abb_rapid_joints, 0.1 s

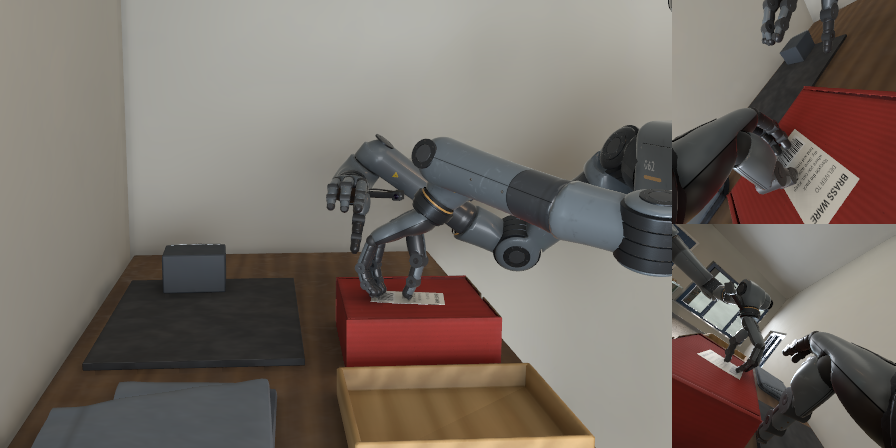R joints 30 36 11 91 109 -81 -52, 608 -202 168, 20 70 -69, 18 66 73, 96, tips 17 -13 122, 29 106 123, 6 107 125, -18 107 121. L joints 69 47 -54 96 -117 68 -151, 579 -14 102, 4 1 -100, -85 52 -3, 29, tips 17 -24 124, 26 -69 125, 6 -69 124, -15 -70 121. Torso joints 527. Base. Camera 915 1430 454, -16 -97 -17, -99 17 0
T_ROB_R: MoveAbsJ [29.8,36.1,10.6,91.5,109.1,-80.7,-52.5], vmax, fine, tool0;
T_ROB_R: g_MoveTo 96.0;
T_ROB_R: Set_thumb [16.7,-12.8,121.9];
T_ROB_R: Set_index [29.0,105.9,123.5];
T_ROB_R: Set_middle [5.6,107.1,124.7];
T_ROB_R: Set_ring [-18.0,106.8,121.0];
T_ROB_L: MoveAbsJ [69.1,46.9,-53.7,95.5,-117.3,67.8,-151.1], vmax, fine, tool0;
T_ROB_L: g_MoveTo 28.9;
T_ROB_L: Set_thumb [16.8,-24.0,123.5];
T_ROB_L: Set_index [25.6,-69.4,124.6];
T_ROB_L: Set_middle [5.6,-69.4,124.4];
T_ROB_L: Set_ring [-14.6,-69.6,121.2];
Set_torso [527.3];
Set_base [0.0,0.0,0.0];

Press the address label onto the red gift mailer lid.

T_ROB_R: MoveAbsJ [29.7,36.1,10.6,91.6,109.1,-80.7,-52.4], vmax, fine, tool0;
T_ROB_R: Set_thumb [16.8,-13.2,122.0];
T_ROB_R: Set_index [28.9,105.3,124.1];
T_ROB_R: Set_middle [5.6,107.3,124.7];
T_ROB_R: Set_ring [-17.8,106.7,120.9];
T_ROB_L: MoveAbsJ [70.2,47.2,-53.2,95.7,-116.3,68.8,-151.1], vmax, fine, tool0;
T_ROB_L: Set_thumb [16.7,-23.7,123.4];
T_ROB_L: Set_index [25.3,-69.5,124.2];
T_ROB_L: Set_middle [5.6,-69.0,124.0];
T_ROB_L: Set_ring [-15.0,-69.5,121.2];
